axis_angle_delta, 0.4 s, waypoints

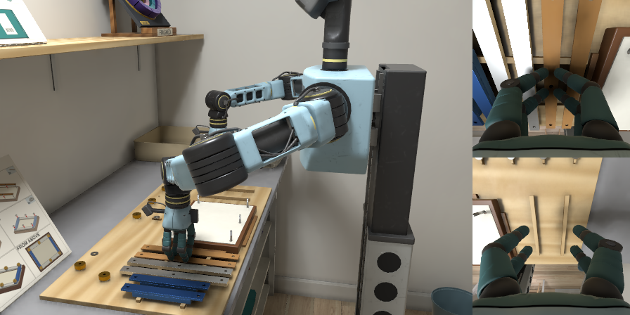R 421 -275 941, 0 0 -100, 0 -100 0, 64, tips 19 -40 131, 19 40 131, -19 40 131, -19 -40 131. L 400 205 856, 0 0 -100, 0 -100 0, 7, tips 19 12 131, 19 -12 131, -19 -11 131, -19 12 131. Base. Camera 56 1143 1403, 20 -94 -29, -98 -21 0

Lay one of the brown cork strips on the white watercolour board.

right position: 0.1 0.0 0.0; gripper: 6.4; thumb: 0.0 0.1 0.0; index: 0.0 0.0 0.0; middle: 0.0 0.1 0.0; ring: 0.0 -0.1 0.0
left position: 0.0 0.0 0.5; rotation: 0.55 0.83 0.08 0.2; gripper: 0.0; thumb: 0.0 -0.8 -0.3; index: 0.0 1.3 -0.6; middle: 0.0 1.3 -0.5; ring: 0.0 -1.3 -0.6
base: 0.0 0.0 0.0
